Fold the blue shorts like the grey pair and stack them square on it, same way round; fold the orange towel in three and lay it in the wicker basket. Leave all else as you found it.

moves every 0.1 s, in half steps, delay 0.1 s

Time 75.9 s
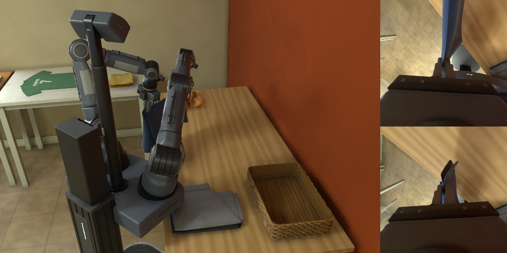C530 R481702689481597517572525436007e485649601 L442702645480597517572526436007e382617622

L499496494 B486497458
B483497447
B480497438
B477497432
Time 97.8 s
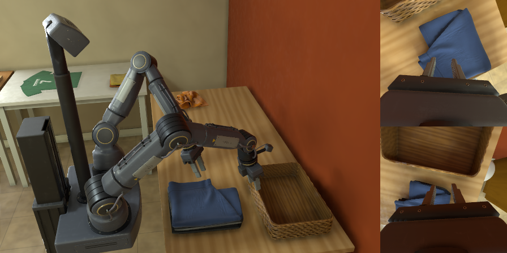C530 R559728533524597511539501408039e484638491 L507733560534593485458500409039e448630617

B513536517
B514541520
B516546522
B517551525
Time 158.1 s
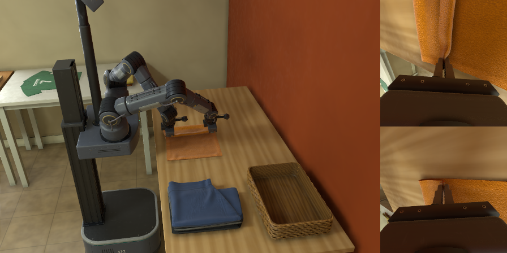C530 R526768702508585552511552415004e480669627 L464768694493585551511552415004e427652676

hold
hold
hold
L500498502
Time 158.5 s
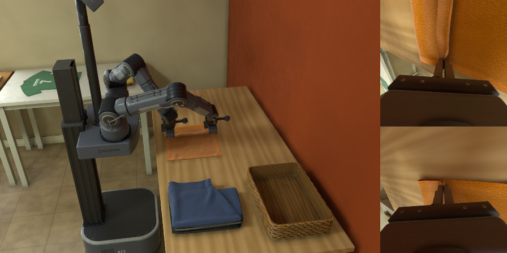C530 R526769701507584554511553416004e480670625 L464769693493585552511553416004e427653675

hold
R498500502 L498498502
R499500504
hold
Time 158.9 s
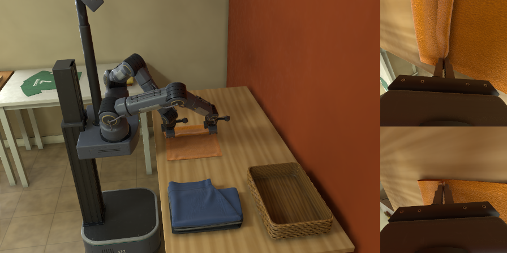C530 R527769701507584554511553416004e480670625 L464769693493585552511553416004e427653675

hold
hold
R497496496496500501513 L500498498496500501513
R499494492492500499531 L501494494492500499531
R500490490487500498500 L500492488487500498500
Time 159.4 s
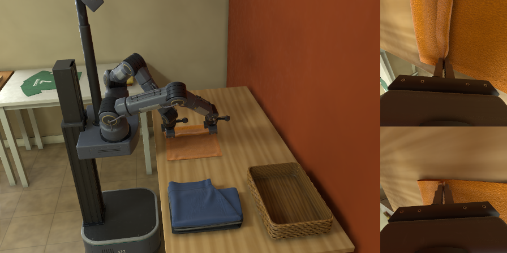C530 R527769701507585552511551415004e480670626 L465768693493586551511551415004e427653676

R498490486483500497540 L500490486483500497540
R499486484477500496535 L500486486477500496533
R500480486473500496500 L500480488473500496500
R501472492469500497500 L498472490469500497500
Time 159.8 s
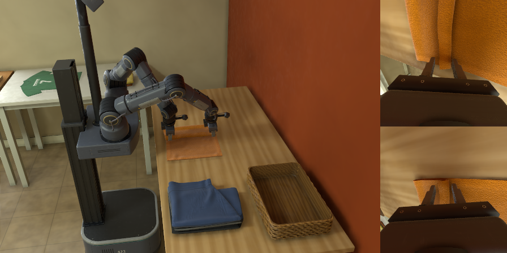C530 R527767698509591540512539409046e478663632 L465766690495592538512539409046e428647681

R499464494467500496500 L499464494469500495500
R498456498469500495500 L500458498469500495500
R498454500471500497500 L498454500471500497500
R498470500481500497500 L498470502483500497500
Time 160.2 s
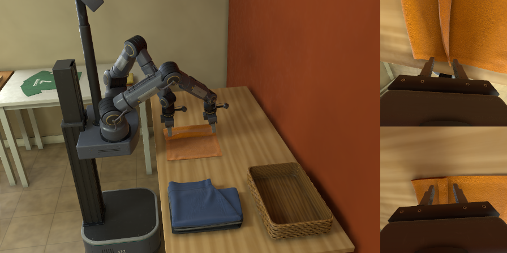C530 R527759696512597519513518402047e473654645 L465758688498599517513517402046e428636694

hold
L498500498500500500500
R500500500
hold
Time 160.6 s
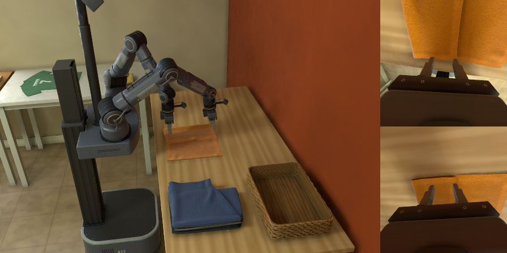C530 R527756696513598514513512402047e471651650 L465756688499599512513512402046e428632700

hold
L498498500
L498498502
hold
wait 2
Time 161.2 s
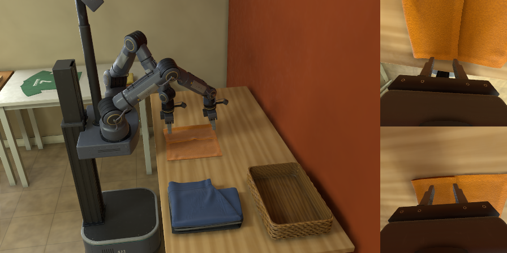C530 R527756697513598514513512402047e471651650 L465756689499599512513512402046e428632700

R498496488 L500496510498500498500
R498494474498500500500 L502492522495500497500
R497492458 L506488534493500497500
R497490448498500502500e500492462 L511486541493500495500
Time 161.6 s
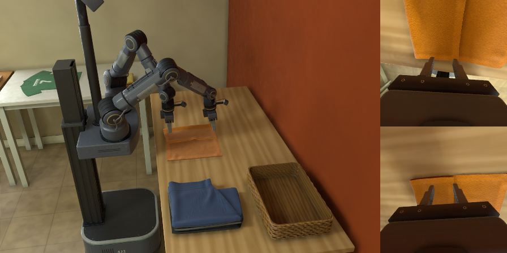C530 R527756694513598513513512402047e470650648 L465755691499599511513511401046e428630702

R497488438498500502500e498490456 L518486544493500493500
R497488434496500501500e495486456 L525488542493502493500
R493488434496500501500 L536490543495500493500
R493488436496500501500 L545490539497500492500
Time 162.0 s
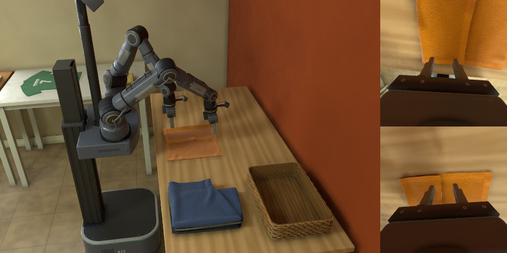C530 R527754682512599512513510401047e469647640 L469753699503600505513505401046e430627711

R493490436496500501500 L557490535499500492500
R492492439496500501500 L562492528497500494500
R492492441 L565494521497500494500
R491492445496500503500 L563496514497500492500
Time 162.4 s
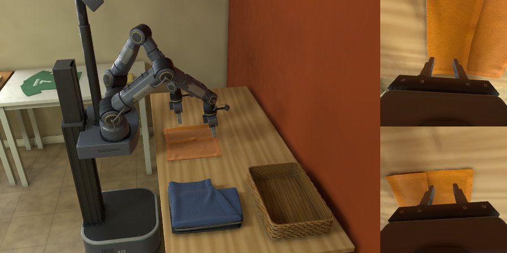C530 R526752668511599509513508401047e467644632 L481751706508600503513502401046e434628718

R491494445 L562496506499500492500
R491496449496500501500 L556498496499500494500
R489496449 L556498486
R481498450496500501500 L560498482501500496500
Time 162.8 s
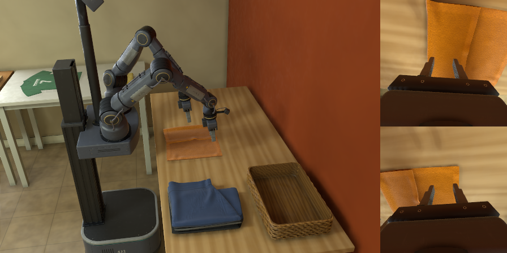C530 R524751657510599507513506401047e465642626 L494751708512599502513500401046e439631720

R471498448 L561498475501500494500
R459498450498500498500 L560500469
R449498452498500498500 L559500466499500496500
R442498457496500499500 L557498466499500496500
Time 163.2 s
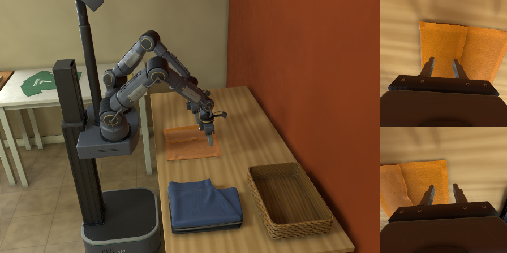C530 R519751646510599505512504401047e460639620 L507751703515599502513500401046e445637716

R437498462496500499500 L551498467501500494500
R434498469 L545498466
R433500477498500498500 L538498463499500496500
R432500483 L532500462499500496500
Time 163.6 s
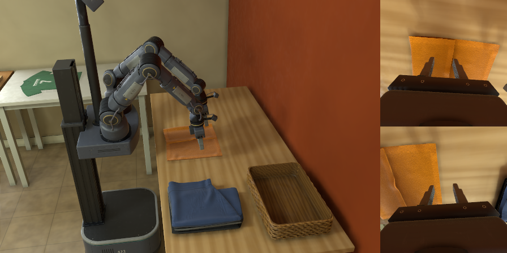C530 R506751638512599503513502401047e453633617 L518751695518598503513500401046e449644712

R437498497498500498500 L523502457
R438500505498500500500 L520504450499500496500
R437504511 L519508444499500496500
R435506513 L516512440501500496500
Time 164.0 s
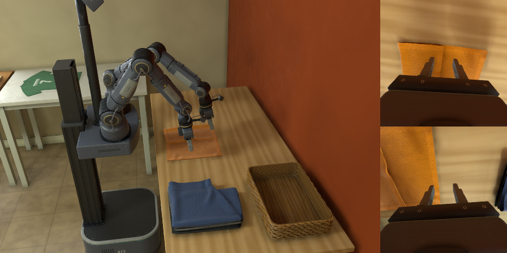C530 R493751636513599502513500401047e446628617 L524751686520598503513500401046e451650706

R431510514 L512516437
R433512513 L509518436499500496500
R440516514 L510520437
R446518515 L510522439499500496500
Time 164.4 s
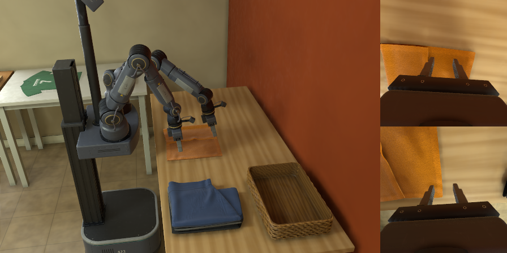C530 R480754638512599502513500401047e443625621 L527755673522598503513500401046e452658698

R455528524 L509524448
R465536530 L506528454
R475546531 L508534462500500498500
R484550525 L507540468
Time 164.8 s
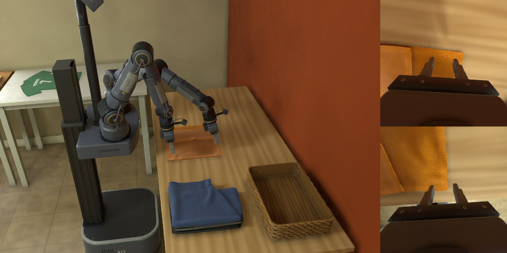C530 R470760643512599502513500401047e446625633 L530760661523597503513500401046e454668692

R491550516 L506542475
R495544509 L505540481
R497534505 L504532487
R498524502 L501524492
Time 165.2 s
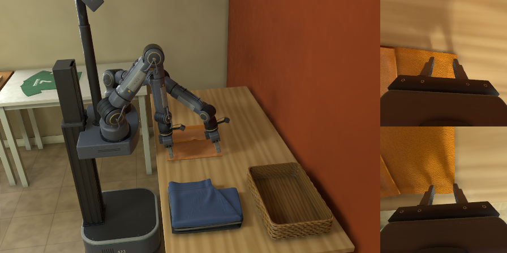C530 R469770646512599502513500401047e456633649 L531769655524597504513500401046e455680689

R498512502 L499512496
hold
hold
hold
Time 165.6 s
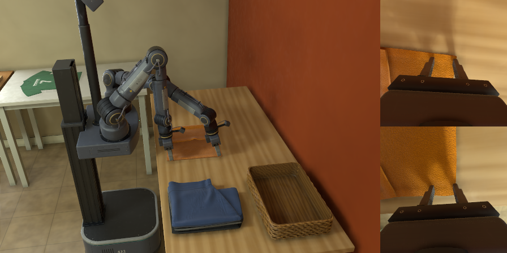C530 R468772646512599502513500401047e458636653 L532772654524597503513500401046e456684688

R499506504500500500490 L497502505500500500490
R497506509500500500490 L497502509500500500490
R498506513500500500490 L496502513500500500490
R496506513 L496502515
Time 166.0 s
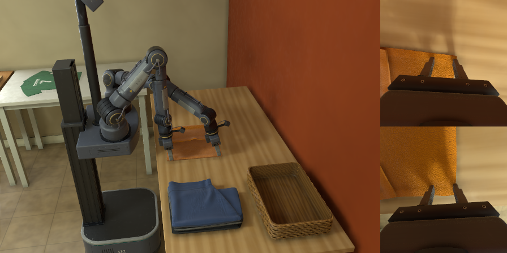C530 R468773647512599502512500401047e458636653 L532772654524597503513500401046e456683688

R498506511500500500490 L496502513
R496506513500500500490 L496502511500500500490
R498506511500500500490 L496502511500500500490
R498506511500498500490 L496502511500500500490
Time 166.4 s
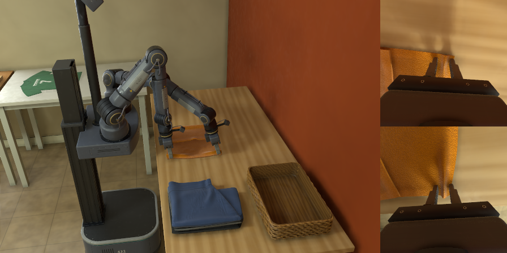C530 R468773649512599502512500401027e457636655 L532772656524597503513500401027e456681689

R497506509500500500491 L496502513500500500490
R498506511500500500492 L496502511500500500491
R497506507500500500495 L495502509500500502492
R497506507500498500495
